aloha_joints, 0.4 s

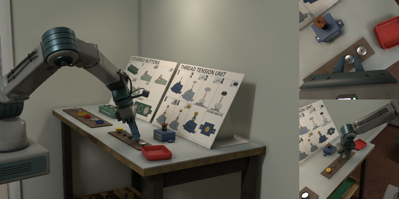R joints 82 56 80 126 -87 59 -98, 484 -199 30, 27 -19 -95, -60 -80 -1, 28. Torso joints 425. Camera -390 -1490 469, 58 80 -19, 81 -59 0
[1.435, 0.980, 1.395, 2.191, -1.513, 1.021, -1.714, 0.26, 0.425]

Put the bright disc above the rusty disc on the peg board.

[1.432, 0.982, 1.389, 2.193, -1.521, 1.018, -1.708, 0.39, 0.425]
